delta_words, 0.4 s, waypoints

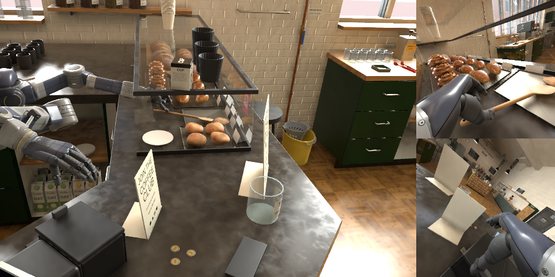R -317 548 745, 37 93 -5, 92 -38 -14, 96, tips 15 -12 123, 21 106 124, 4 106 125, -13 107 122, -28 104 102. L -157 699 1563, 57 81 12, -25 32 -91, 20, tips 15 -22 124, 15 -71 125, 7 -44 74, -10 -40 66, -21 -39 59. Camera 750, 3 49 87, 100 -5 0

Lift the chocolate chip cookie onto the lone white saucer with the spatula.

R right 1 tipaway 0 L left 1 down 1 away 1 tipnear 1 cw 1 close 7t501493499i500507499m500500499r500499500l500500500
